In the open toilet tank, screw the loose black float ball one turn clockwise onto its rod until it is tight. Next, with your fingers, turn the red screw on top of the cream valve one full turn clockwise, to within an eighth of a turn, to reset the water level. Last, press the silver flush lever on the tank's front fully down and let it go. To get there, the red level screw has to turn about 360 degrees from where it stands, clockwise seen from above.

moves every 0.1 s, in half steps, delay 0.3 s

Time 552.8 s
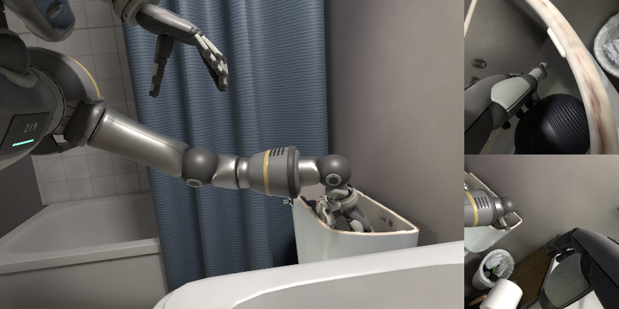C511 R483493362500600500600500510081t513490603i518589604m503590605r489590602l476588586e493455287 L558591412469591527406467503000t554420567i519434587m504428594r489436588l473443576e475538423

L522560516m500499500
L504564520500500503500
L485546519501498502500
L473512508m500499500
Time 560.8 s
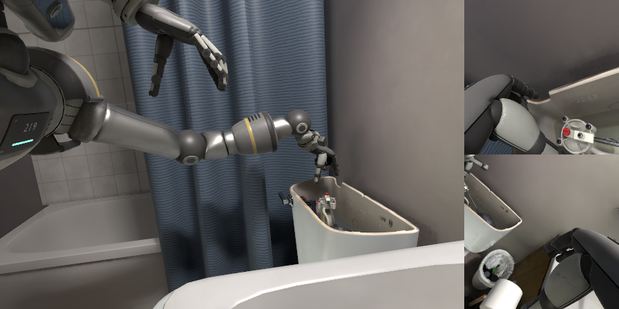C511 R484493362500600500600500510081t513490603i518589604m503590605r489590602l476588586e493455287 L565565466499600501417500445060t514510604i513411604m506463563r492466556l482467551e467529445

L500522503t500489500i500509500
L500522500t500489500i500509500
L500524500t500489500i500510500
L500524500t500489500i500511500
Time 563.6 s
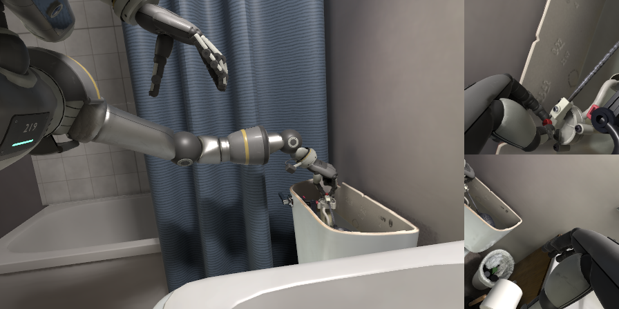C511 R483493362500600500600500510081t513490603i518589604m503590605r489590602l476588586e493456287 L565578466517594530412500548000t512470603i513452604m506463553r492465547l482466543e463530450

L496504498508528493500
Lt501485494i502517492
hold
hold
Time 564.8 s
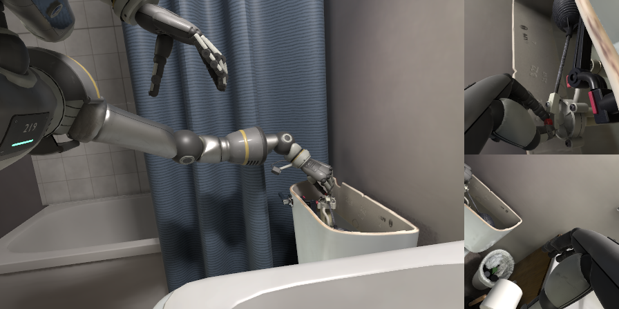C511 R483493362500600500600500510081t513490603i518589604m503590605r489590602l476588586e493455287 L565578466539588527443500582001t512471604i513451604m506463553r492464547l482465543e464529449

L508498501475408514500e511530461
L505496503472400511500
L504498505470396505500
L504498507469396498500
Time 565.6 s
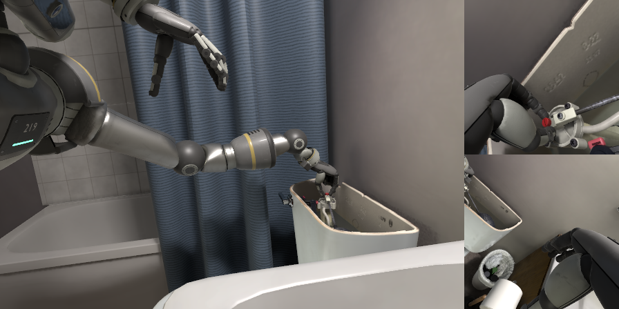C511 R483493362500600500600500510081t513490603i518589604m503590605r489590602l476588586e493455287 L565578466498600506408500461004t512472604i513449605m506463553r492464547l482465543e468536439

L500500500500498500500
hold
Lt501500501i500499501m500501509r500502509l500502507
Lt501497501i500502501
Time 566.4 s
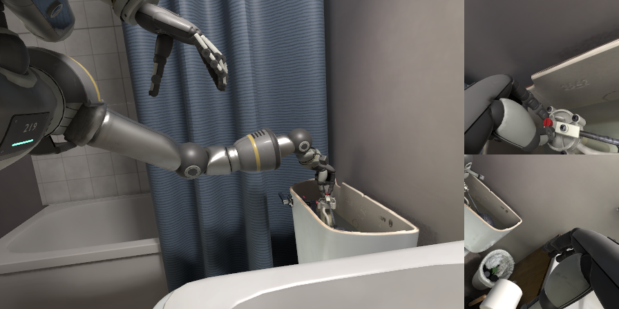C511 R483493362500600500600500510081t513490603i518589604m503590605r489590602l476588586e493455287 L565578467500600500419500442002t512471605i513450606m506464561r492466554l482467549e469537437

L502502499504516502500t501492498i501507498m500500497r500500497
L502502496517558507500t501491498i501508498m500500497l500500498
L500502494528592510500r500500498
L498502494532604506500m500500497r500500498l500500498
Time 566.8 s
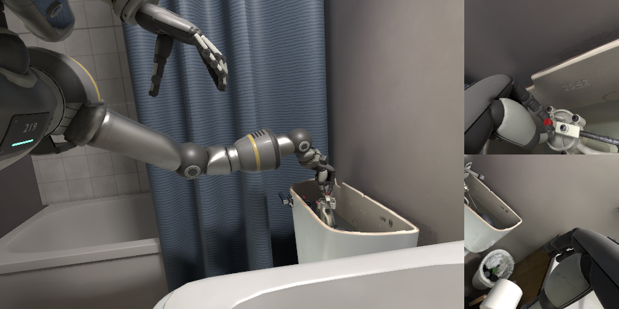C511 R484493362500600500600500510081t513490603i518589604m503590605r489590602l476588586e493455287 L565578467500600500418500443000t512470604i513451605m506464560r492466553l482466548e468537438

L496502495533602501500r500500498
L495504497530596495500m500500497r500500498l500499498
L495504497527592492500r500499498
L493504498524590487500
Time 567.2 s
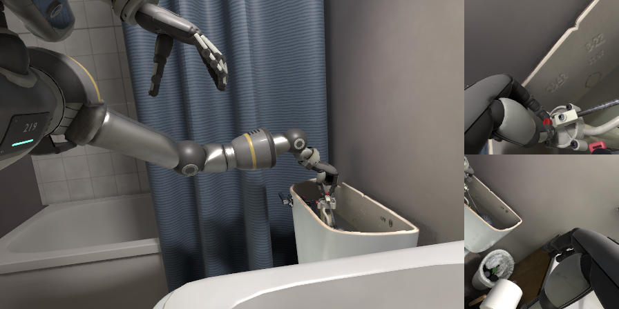C511 R484493362500600500600500510081t513490603i518589604m503590605r489590602l476588586e493455287 L565578466504597523401501514000t512469604i513451606m506463556r492466550l482466546e465535443

L493504501521586484500m500499499l500499499
L494504502517574483500t502494498i501507498r500499499
L497502500509542489500m500499500
L499502498503514497500t500495499i501507498m500500501r500499500l501501501
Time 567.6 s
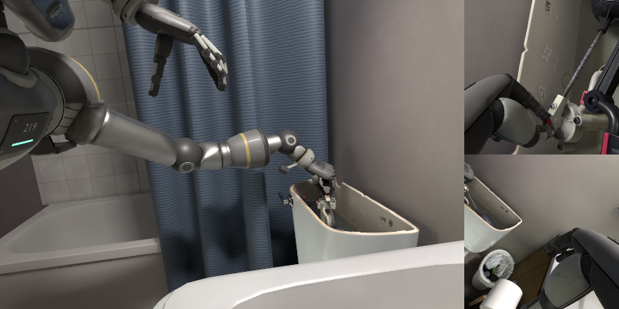C511 R483493362500600500600500510081t513490603i518589604m503590605r489590602l476588586e493455287 L565578466528591530426501567000t511469604i513451606m506463554r492466549l482465544e464533446

Lm500500502r500500501
Lt500494498
Lt500495498i501506498
Lt500498499i500503499
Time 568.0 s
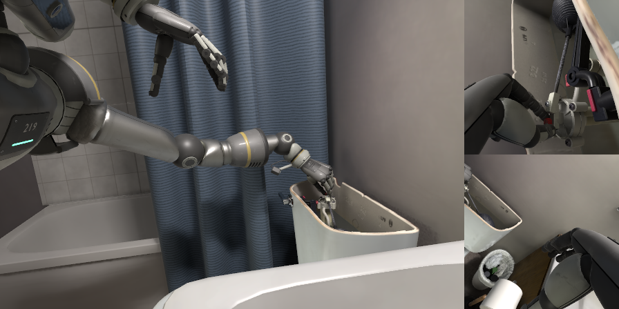C511 R483493362500600500600500510081t513490603i518589604m503590605r489590602l476588586e493455287 L565578466541587526446500584000t512470605i513451606m506463555r492465548l482466544e465531446

L499504498500496503500t500500501i500499500m500500499r500500499
L499502498500494503500t500501500
L499502498500492503500i500499500
L503502497492466509500t500502500i500499500e493516492
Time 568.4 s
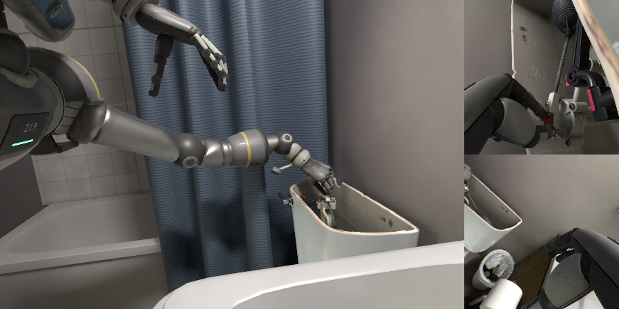C511 R483493362500600500600500510081t513490603i518589604m503590605r489590602l476588586e493455287 L565578466541588526445500584001t512470605i513450606m506462555r492465549l482466545e465531446

L506502498485434516500t501503500i500498500e497530476
L507500499478412517500t501506500i500495500m500500501r500500501l500500501e507536457
L507498502475404514500m500501504r500500503l500501502e513528454
L505496503472400511500t500503500i499498500m499500503r500501503l500502503
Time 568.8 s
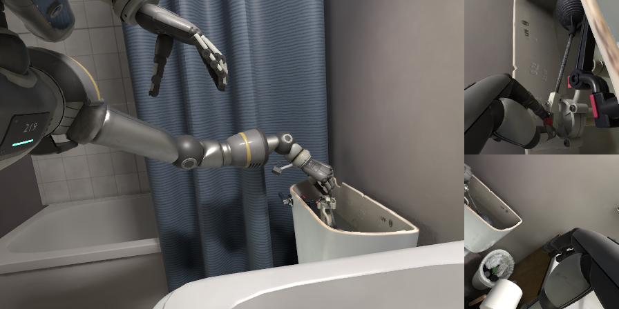C511 R483493362500600500600500510081t513490603i518589604m503590605r489590602l476588586e493455287 L565578466531590529431500572003t512472605i513449606m506462555r492465548l482466544e465535444

L504496505470396505500t500500499m499499503
L502498506467394499500t500499500i500501500m500499503r500500502l500501502
L502498506468394491500m500500502r500500502
L501498504474412488500m500500502l500500501
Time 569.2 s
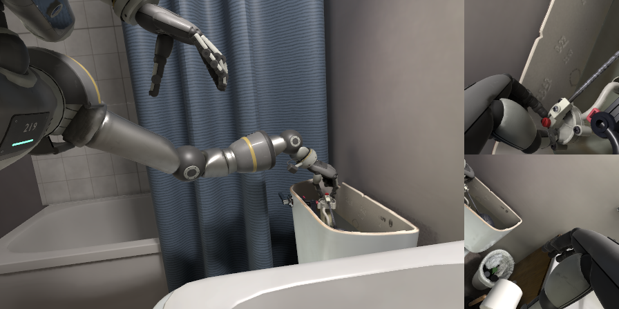C511 R483493362500600500600500510081t513490603i518589604m503590605r489590602l476588586e493455287 L565578466500598519400500499010t513476604i512445606m505463558r492466551l482468547e468539436

L498500501486452493500r500500502l500500501
Lm500500501
L502500499500498500500r500500502
Lm500501501l500499501
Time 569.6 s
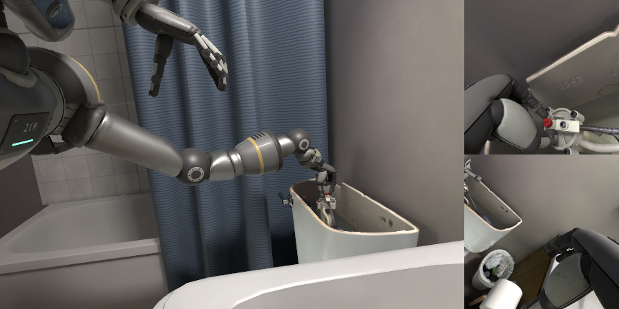C511 R484493362500600500600500510081t513490603i518589604m503590605r489590602l476588586e493455287 L565578467500600500417500444009t512476605i513446606m505462560r492466553l482468549e470540430

Lt501499500
hold
Lm500500501
L498502501
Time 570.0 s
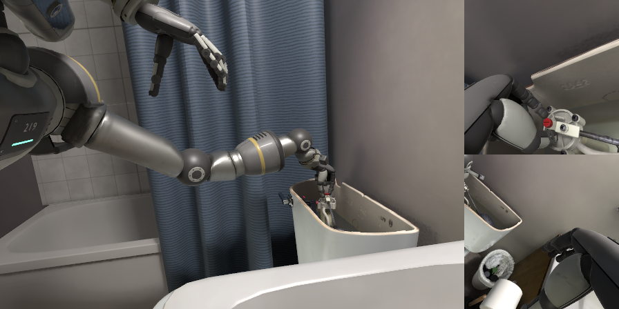C511 R483493362500600500600500510081t513490603i518589604m503590605r489590602l476588586e493455287 L565578466500600500419500442009t512476605i513446606m505463562r492466555l482467550e471539430

Lt502498499
hold
hold
hold
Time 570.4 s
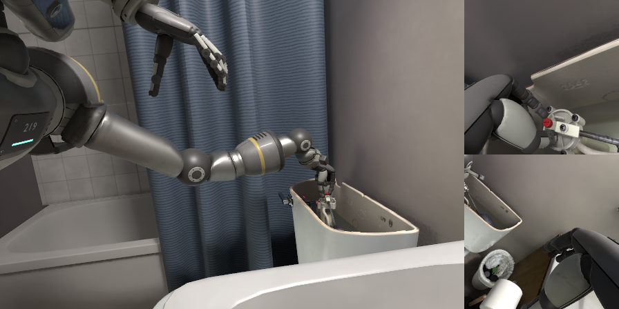C511 R483493362500600500600500510081t513490603i518589604m503590605r489590602l476588586e493455287 L565578467500600500419500442009t512476605i513446606m505463562r492466556l482467550e471540430

Lt501499500i500503499
Lt500497500i500506499
hold
Lt500496500i500499500
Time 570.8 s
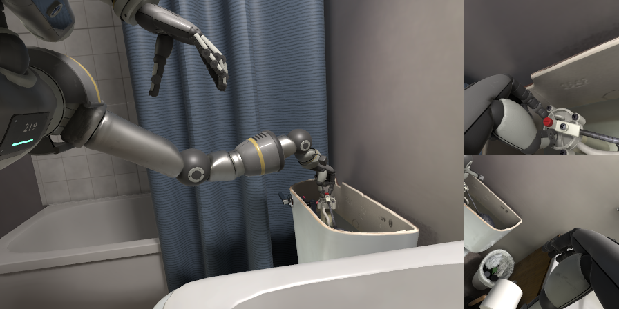C511 R483493362500600500600500510081t513490603i518589604m503590605r489590602l476588586e493455287 L565578467500600500419500442008t513475604i513446606m505463562r492466556l482467550e471540430

Lt501496500i500499500
Lt501496500
Lt501497499i501505499
Lt501494498i501509498m500500497r500500498l501500498
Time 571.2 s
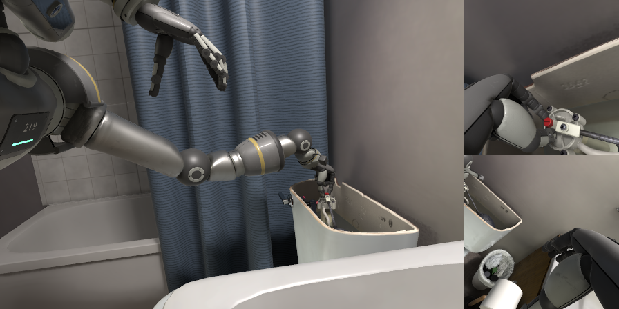C511 R483493362500600500600500510081t513490603i518589604m503590605r489590602l476588586e493455287 L565578467500600500419500442004t512472604i513448605m505463563r492466556l482467550e471540430

L501502502500502500500
L502502499510536505500t501493498i501508498m500500497r500500497l501500498
L502502496523580511500t501492498m500500497l500500498
L500502494532602509500r499500498l500500498
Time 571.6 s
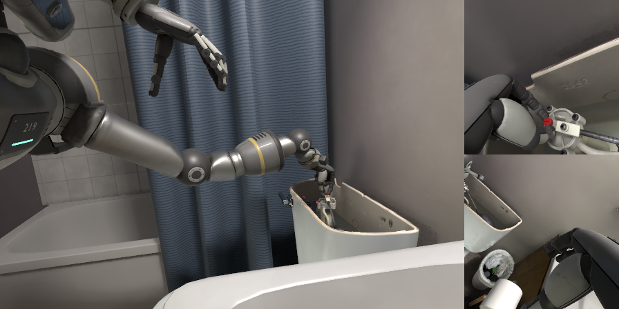C511 R483493362500600500600500510081t513490603i518589604m503590605r489590602l476588586e493455287 L565578467500600500418500442001t512471604i513451605m505463560r492466554l482467549e471539430

L499504493534608502500t501491497i502509497m500500497r499500498l500500498
L495502494531606496500t501489496i502511496r500500498l500500498
L493502495530600492500t501487496i502513495m500500498r500500498
L493504498528596486500t502487495i502514494m500500498r500500498l500499498
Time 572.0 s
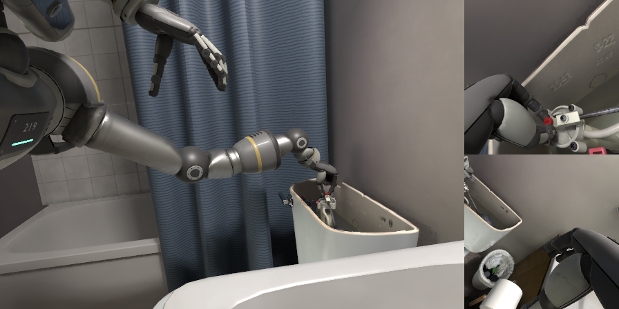C511 R483493362500600500600500510081t513490603i518589604m503590605r489590602l476588586e493455287 L565578466502598521400501507000t512470604i513451605m505463557r492466551l482467546e468539436

L492504499524594482500t502486495i503515494m500500498r500499498
L491502502517580483500t503485494i503516493
L496502501509546489500t503484493i503518492m500499498r500499499l500499499
Lr500499499
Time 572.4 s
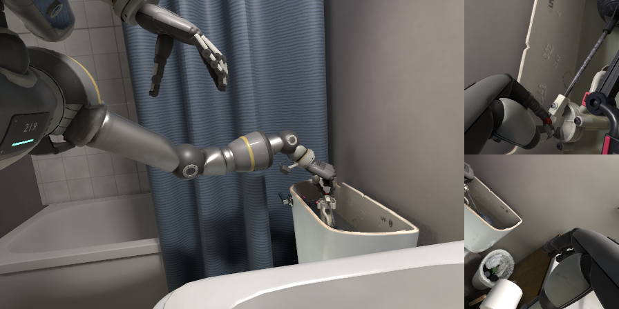C511 R483493362500600500600500510081t513490603i518589604m503590605r489590602l476588586e493455287 L565578466527591531424501565000t512469604i513451605m506463555r492466549l482466544e466536442

hold
hold
Lt501490496i498514494
L493508498500498506500t500498499i499503499
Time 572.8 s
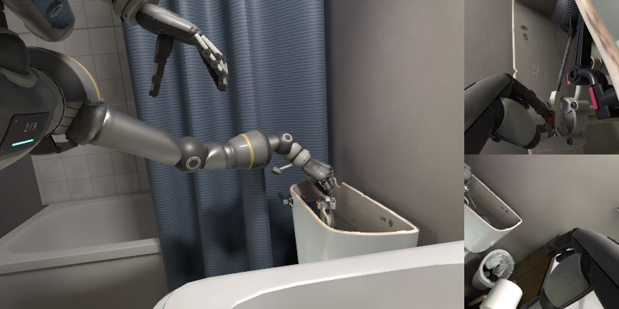C511 R484493362500600500600500510081t513490603i518589604m503590605r489590602l476588586e493455287 L565578467542587526446501584000t514468603i518452605m506462553r492465548l482465543e467533442

L493506498500494506500t500501500i500499500
L496506498498486507500
L499506496491454514500i501499500e494530478
L502504496482420519500t500501500i501499500e503540458
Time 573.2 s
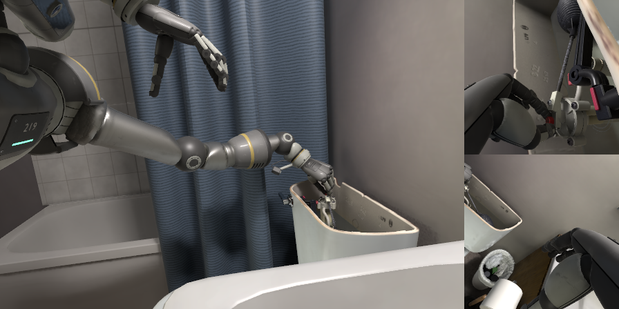C511 R483493362500600500600500510081t513490603i518589604m503590605r489590602l476588586e493455287 L565578467541587526444501583000t513470604i517451605m506462553r492465548l482465543e467533442

L504504499475400520500t500503500i501496500m500500501r500500501
L505502503471394515500i501496500
L505502506467392508500i501496500
L505498503467394502500
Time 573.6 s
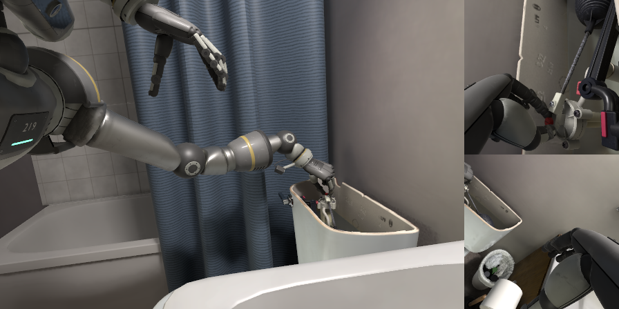C511 R483493362500600500600500510081t513490603i518589604m503590605r489590602l476588586e493455287 L565578466515594529411501545003t513471604i518450605m506462553r492465548l482465543e467539436

L503496503469394495500t500501500i498500500m500501503r500500502l501502502
L500496506471398488500t500502500i496500500m500502506l500502505
L498500504481434490500t499502501m500501506r500503503l500500504
Li497500500m500500505r500502503l500500502
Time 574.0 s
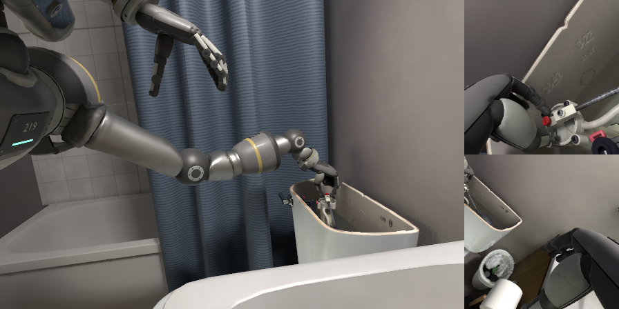C511 R483493362500600500600500510081t513490603i518589604m503590605r489590602l476588586e493455287 L565578466497600509405500468006t513473604i518446605m506462554r492465549l482466544e471540429

L500500500500496500500l500500501
L502502499r500500502l501501502
L502502499l500500501
Lt500498500i499500500m500500501r500499502l500500502
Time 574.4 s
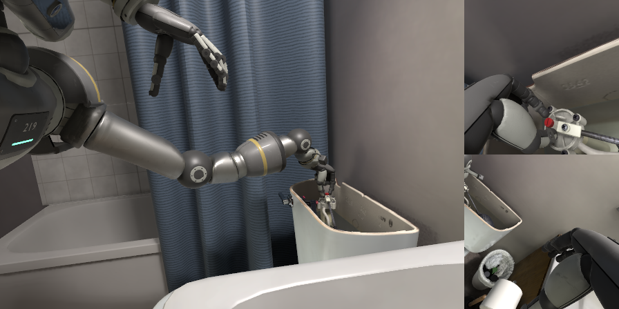C511 R483493362500600500600500510081t513490603i518589604m503590605r489590602l476588586e493455287 L565578467500600500419500442008t512475604i514446605m506463561r492467552l482467547e472540427

Lt501495500i500504500
Lt501495500i500504500
Lt501495500i500505500
Lt501496499i500503499
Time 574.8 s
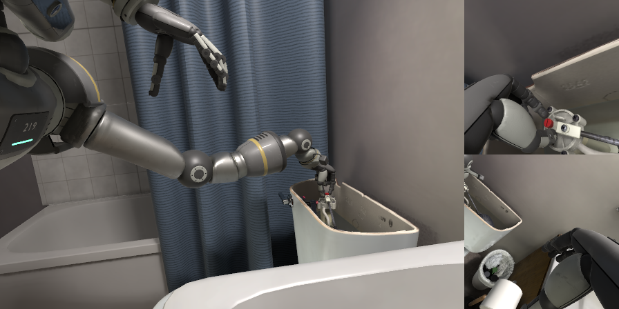C511 R483493362500600500600500510081t513490603i518589604m503590605r489590602l476588586e493455287 L565578467500600500419500442006t512474605i513447605m506463562r492466555l482467550e472540427

Lt501492497i501507497m500500498r500500499l501500499
L500502500501504502500t501492497m500500497r500500497l501500498
L500502497511540506500t501490497i501507498
L500502494522582510500m500500497r500500498l500500498
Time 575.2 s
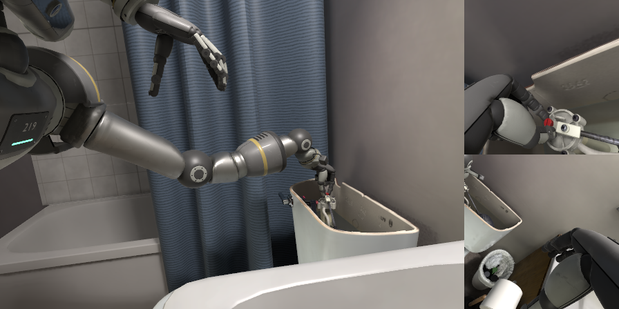C511 R483493362500600500600500510081t513490603i518589604m503590605r489590602l476588586e493455287 L565578467500600500419500442002t512471605i513450605m506463562r492466555l482467550e472540427

L500502494531604508500r500500498l500500498
L498504494534608502500t501490497i502510497m500500497r500500498
L496504495534606497500t502489496i502512496r500500498l500500498
L495504497532604491500t502486495i502514495m500500497r500500498
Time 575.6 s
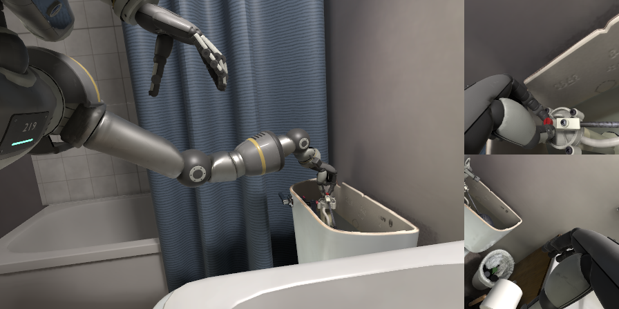C511 R483493362500600500600500510081t513490603i518589604m503590605r489590602l476588586e493455287 L565578466498599512402500478000t512469604i513451605m506463559r492466552l482467548e470540431

L493504498527600485500t502485495i502515494r500500498l500499498
L492504499523594480500t502485494i503516493m500500498
L493502501517574483500t502484494i503517493m500499498r499499499l500499498e504470526
L496502501509538492500t503483493
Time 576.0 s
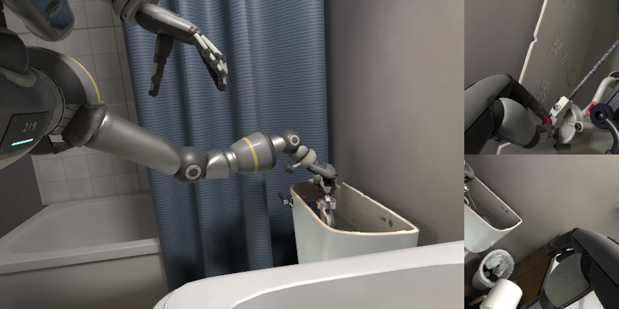C511 R483493362500600500600500510081t513490603i518589604m503590605r489590602l476588586e493455287 L565578466520593531416500554000t512469604i513451605m506463555r492466550l482467545e467538438

L498502501502512499500r500499499l500499499
hold
Lt502485494i503517493r500499499
hold
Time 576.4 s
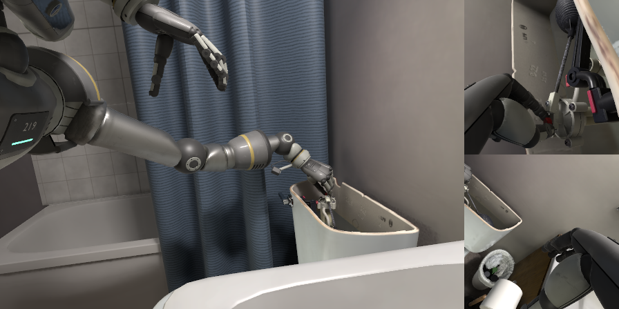C511 R483493362500600500600500510081t513490603i518589604m503590605r489590602l476588586e493455287 L565578466541587527446500584000t512468604i513451605m506462553r491465548l482466543e467533441

Lt501492497i502510496
L499502498500496503500t500499500i500501500
L499500498500494503500t500501500i500499500r500501500
L499494498500492503500
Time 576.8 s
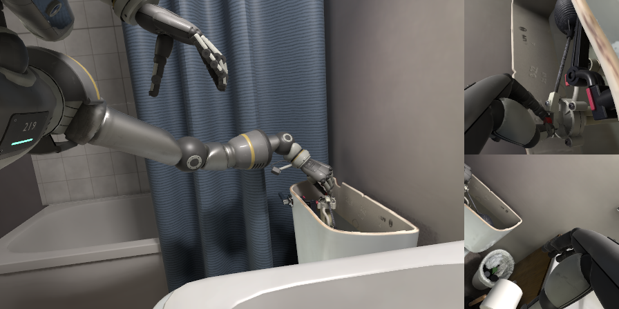C511 R483493362500600500600500510081t513490603i518589604m503590605r489590602l476588586e493455287 L565578466541587526446501584000t512468604i513451605m506462553r492464547l482465543e468533441

L497482497498486504500i500499500
L495462491494474505500t500501500
L490448485492466507500t500503500i499497500
L484442479494466508500t500505500m500502503r500500502l500502502
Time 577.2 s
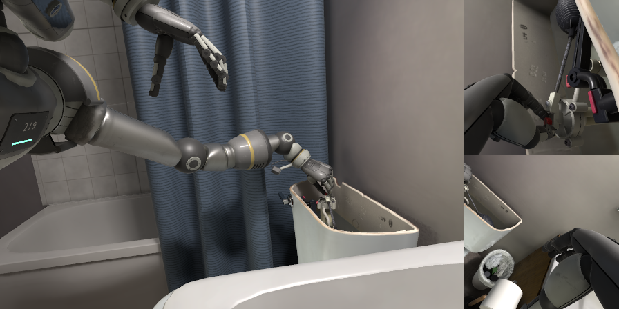C511 R484493362500600500600500510081t513490603i518589604m503590605r489590602l476588586e493455287 L564578466538588527442500582002t512470604i513449606m506462553r492465547l482465543e466535442

L489450481494472505500i500498500m500501503r500501505l500501502
L494472490m500501506r500500504l500501505
L499494498498496501500m500500504r500500503l500500503
hold
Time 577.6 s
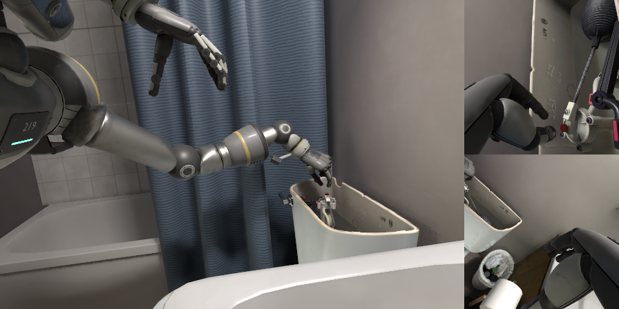C511 R483493362500600500600500510081t513490603i518589604m503590605r489590602l476588586e493455287 L561565462526591531424500565006t512474604i513446606m506463555r492466550l482466545e462539443

Lm499500502r500500502l500500501
L490498504496494498500t500498501i500504500m499500503r500500503l501501503
L469494514486478496500t500496501i500506500
L452494524479464494500i500506500
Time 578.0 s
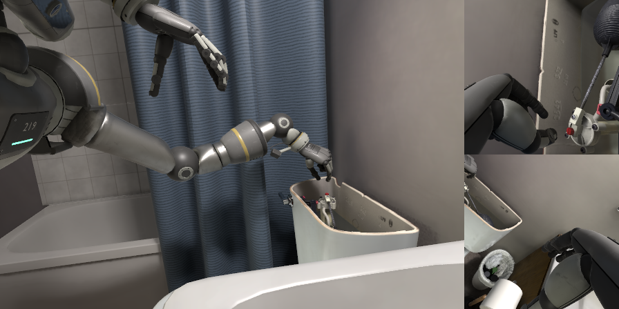C511 R484493362500600500600500510081t513490603i518589604m503590605r489590602l476588586e493455287 L561565462525592531422500563007t512475604i513446606m506463559r492466553l482466548e462539443

L447494525478460493500t501494500i501506500
L446496526478460493500t500494500i501506500
L446500526476460491500t500494499i501506499
L446504526476460491500
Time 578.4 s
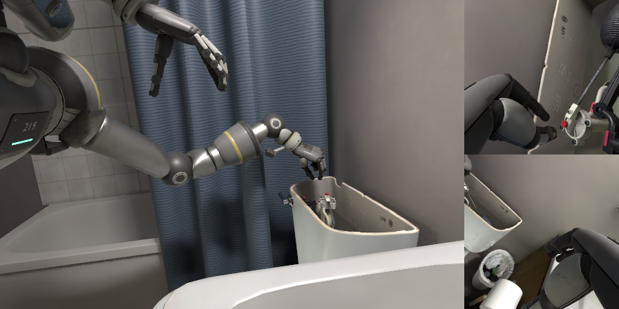C511 R483493362500600500600500510081t513490603i518589604m503590605r489590602l476588586e493455287 L552563466523594524411510543000t512470605i513452606m505463562r492466555l482467550e452546445

L447506525476460494500t501490497i502510497m500500499r500500499l500500499
L449512524476460494500t501489496i502512496m500500497r500500497l500500498
L450522522476460494500t500495498i500505498l501500498
L459534520478460493500i500505498m500500497r500500498l501500498
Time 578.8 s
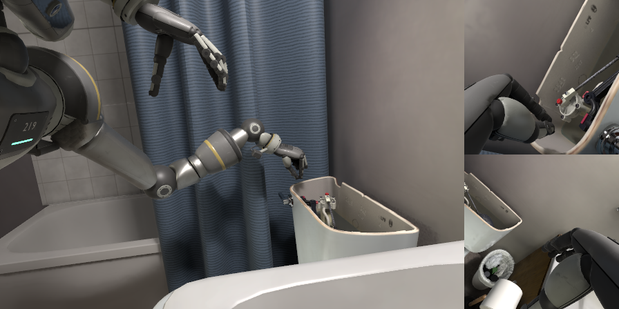C511 R483493362500600500600500510081t513490603i518589604m503590605r489590602l476588586e493455287 L542564470523596515403520516000t512466605i514456606m505463562r492466555l482467550e441554444

L471544515478460493500t501496499i500502499r500500498
L483542507482466495500t501496499i500499500m501500500r499500500l500499499
L493522504i500499500m500500502r500500501l500500501e499516474
L498506501m500500503r500500502
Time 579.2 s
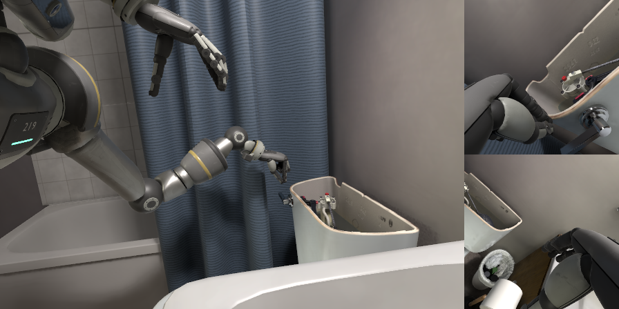C511 R483493362500600500600500510081t513490603i518589604m503590605r489590602l476588586e493455287 L532570475525597504406526478000t512467605i514459605m505463558r492466552l483467548e433561438

L500500500500500500500r500500502
Ll500500501
Lm500500501
L502502499
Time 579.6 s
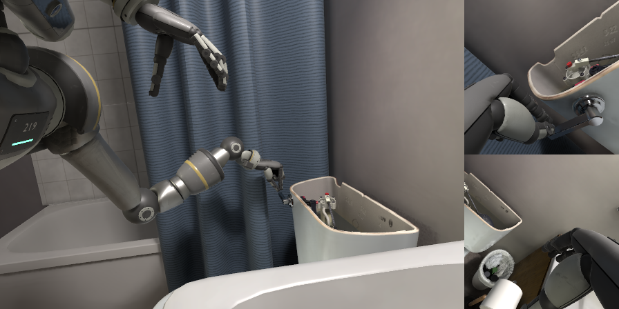C511 R483493362500600500600500510081t513490603i518589604m503590605r489590602l476588586e493455287 L531573475526596503408526470000t512468605i514459605m505463561r492466554l482467549e433563434

L502512499
L500520500
L500522500
L500518500
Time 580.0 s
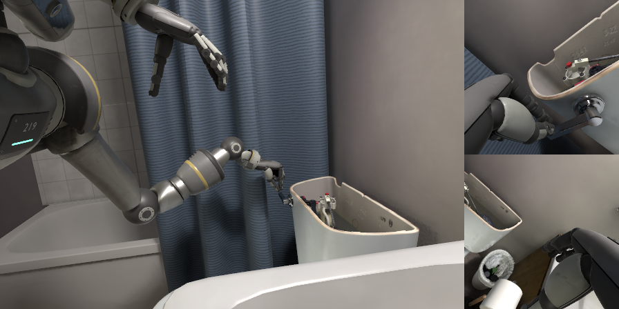C511 R483493362500600500600500510081t513490603i518589604m503590605r489590602l476588586e493455287 L531574475526596503408526470000t512468605i514459605m505464562r492466554l482467549e433564434

L500520500
L500528500t501493498i501503499
L502534499t501487495i502509496m500500498r500500499l500500499
L503534500t502487495i503510495m500500497r500500498l500500498
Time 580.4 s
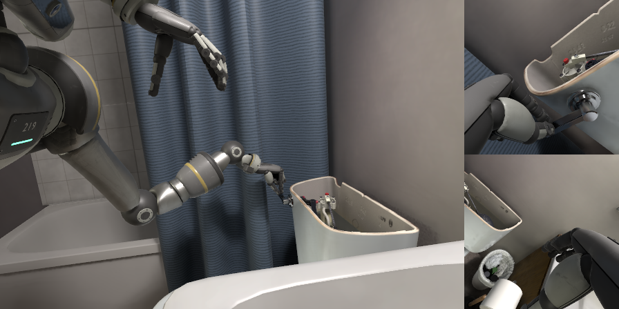C511 R483493362500600500600500510081t513490603i518589604m503590605r489590602l476588586e493455287 L531577475527596503408526470000t512467605i514458605m505463562r492466554l482467549e432564434

Lt503484493i503515492r500500498l501500498
Lt504479490i501517490m500500497r500500498l501499498
Lr500500498l501499498
Lm500500497r500500498l500500498
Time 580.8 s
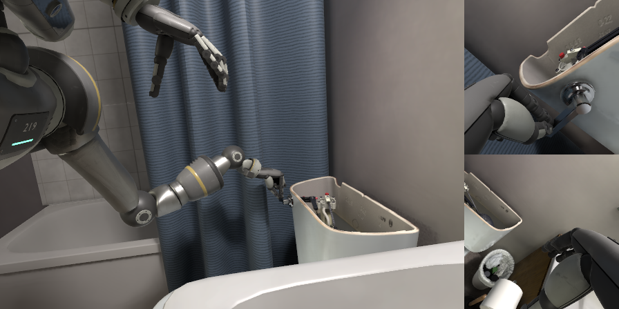C511 R483493361500600500600500510081t513490603i518589604m503590605r489590602l476588586e493455287 L531580475527596503408526470000t511465604i519461604m505463559r492466553l482467548e431564433

Lt507479491r500500498l500500498
Lm500500498r500500498l500500498
Li503515491m500500498r500499498
L502506499t507483494i502511494r500500499
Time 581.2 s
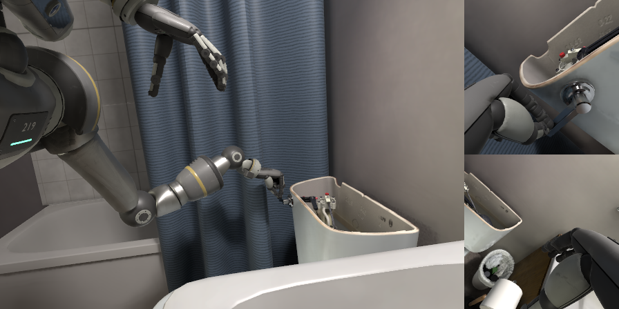C511 R483493362500600500600500510081t513490603i518589604m503590605r489590602l476588586e493455287 L531580475527596503408526470000t507464603i515463603m505463556r492466550l482467545e431565433

L502490499t506505502i499490503m500500502r500500502l500500501
L500468497t503535503i497460504m500501506r500501506l500501503
L495442494t505547500i498451500m500500508l500501505
L487430488t503540497i499462497m500500503
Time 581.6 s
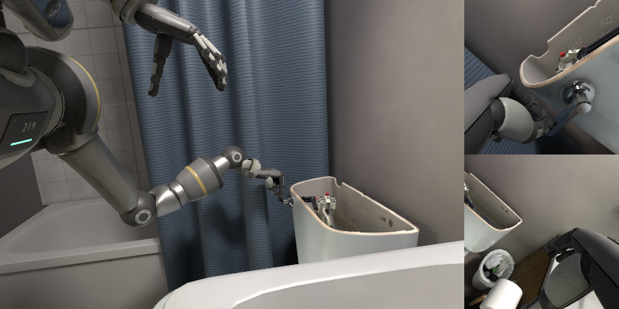C511 R483493362500600500600500510081t513490603i518589604m503590605r489590602l476588586e493456287 L531580475526596503408526470000t507463603i515463603m505463554r492466549l482467544e432565433

L479434479t502519496m500499503
L469444471r500500501l500500501
L463452463l500500501e486508493
L459458459e484512488
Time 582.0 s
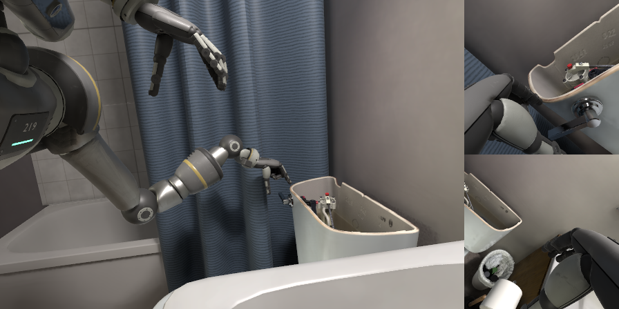C511 R483493362500600500600500510081t513490603i518589604m503590605r489590602l476588586e493455287 L529568473526596503408526470055t512507604i513415605m505464561r492467554l482468549e432563435

L456464456
L463474463
L481488482
hold
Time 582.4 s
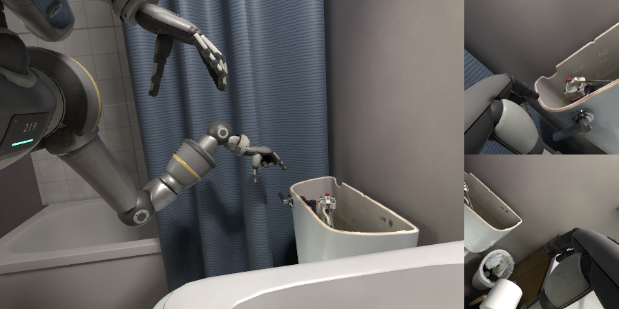C511 R484493362500600500600500510081t513490603i518589604m503590605r489590602l476588586e493455287 L519557464526596503408526470061t513510603i513411604m505463563r492467555l482468550e427566433

hold
L500500500
hold
hold
